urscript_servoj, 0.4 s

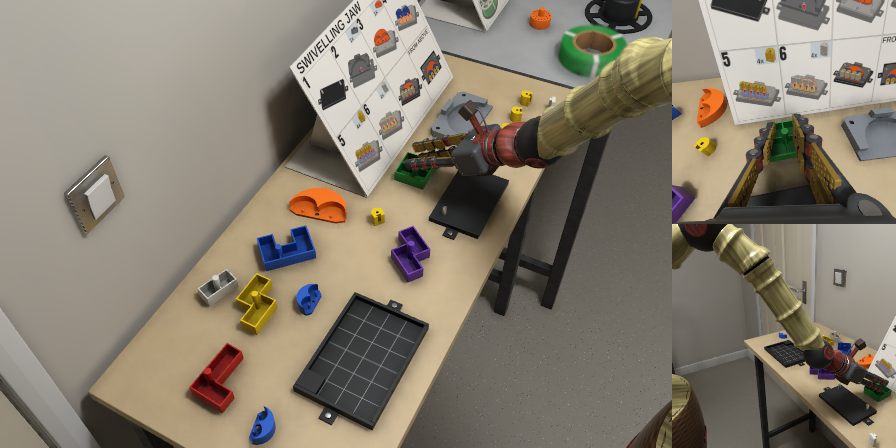R joints 16 23 31 93 131 28 30, 789 -120 55, 81 13 -57, 16 -99 0, 28. Torso joints 154. Base. Camera 148 651 1014, 50 -43 -75, -69 -72 -5
servoj([0.2871, 0.3963, 0.5436, 1.6229, 2.2867, 0.4914, 0.5235])
rq_move(201)
set_torso([0.154])
set_base([0.000, 0.000, 0.0000])

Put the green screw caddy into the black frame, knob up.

rq_move(255)
